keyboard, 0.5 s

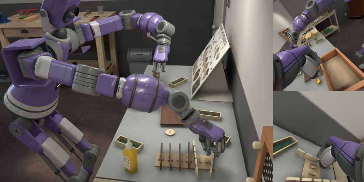R 221 601 679, 10 99 -6, 90 -11 -42, 5, tips 15 32 124, 15 61 126, 6 44 75, -10 40 66. L 68 508 1140, -8 100 -2, 21 4 98, 22, tips 15 -29 124, 24 -65 125, 6 -66 125, -10 -40 66. Base. Camera 1507, -3 46 89, 100 6 0

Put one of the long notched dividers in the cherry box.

R> a1 f7 s1 x5 thumb 0 5 0 index 1 -6 0
